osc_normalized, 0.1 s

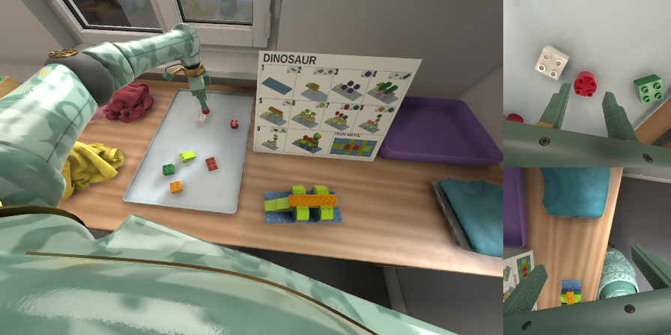R 417 -488 356, 0 0 -100, -85 -53 0, 110. L 641 371 49, 1 -1 -100, 86 50 0, 43. Base. Camera 176 20 507, 46 15 -87, 31 -95 0

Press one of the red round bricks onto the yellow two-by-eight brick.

[0.000, 0.000, 0.000, 0.000, 0.000, 0.000, -1.00, 0.000, 0.000, 0.000, 0.000, 0.000, 0.000, 0.23, 0.000, 0.000, 0.000]
